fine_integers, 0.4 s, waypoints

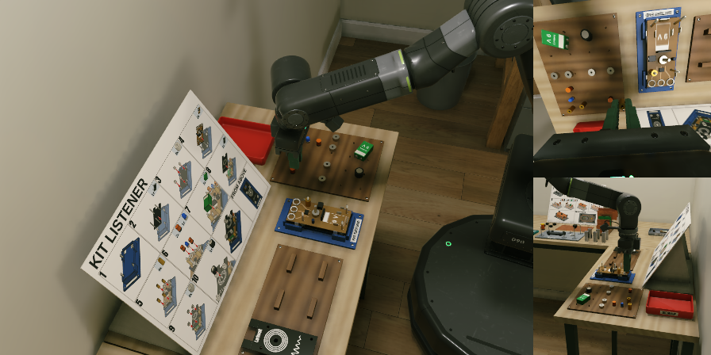R 272 -563 86, 0 0 -100, 99 10 0, 11. Camera 978 -239 995, -55 -31 -78, -41 91 -8
27238,-56312,8619,-20995,-23324,27,1052

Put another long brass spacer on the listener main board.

35951,-51459,8580,-21025,-23335,-9,0
